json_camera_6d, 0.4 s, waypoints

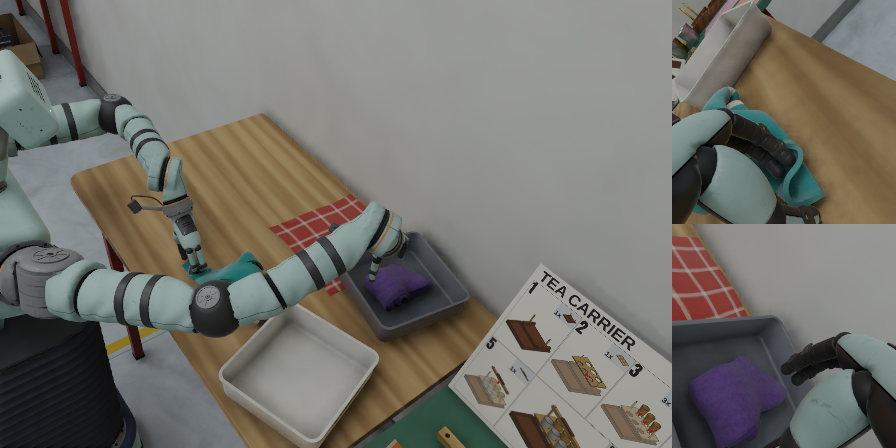R 98 79 1128, -9 72 69, 59 -52 62, 76, tips 13 -5 104, 18 83 105, 3 84 105. L -320 85 1246, -10 72 68, -64 -58 51, 36, tips 13 -15 104, 18 -64 105, 4 -63 105. Base. Camera 1784, 10 -72 -68
{"right": {"position": [0.098, 0.079, 1.128], "rotation": [-0.802, -0.462, 0.379, 0.591, -0.517, 0.619], "gripper": 0.076, "thumb": [0.013, -0.005, 0.104], "index": [0.018, 0.083, 0.105], "middle": [0.003, 0.084, 0.105]}, "left": {"position": [-0.320, 0.085, 1.246], "rotation": [-0.763, 0.385, -0.520, -0.639, -0.576, 0.511], "gripper": 0.036, "thumb": [0.013, -0.015, 0.104], "index": [0.018, -0.064, 0.105], "middle": [0.004, -0.063, 0.105]}, "base": [0.000, 0.000, 0.000]}

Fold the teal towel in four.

{"right": {"position": [0.077, 0.071, 1.080], "rotation": [-0.897, -0.361, 0.256, 0.432, -0.587, 0.684], "gripper": 0.076, "thumb": [0.013, -0.005, 0.104], "index": [0.018, 0.083, 0.105], "middle": [0.004, 0.084, 0.105]}, "left": {"position": [-0.320, 0.091, 1.252], "rotation": [-0.762, 0.387, -0.519, -0.640, -0.571, 0.513], "gripper": 0.036, "thumb": [0.013, -0.015, 0.104], "index": [0.018, -0.064, 0.105], "middle": [0.004, -0.063, 0.105]}, "base": [0.000, 0.000, 0.000]}
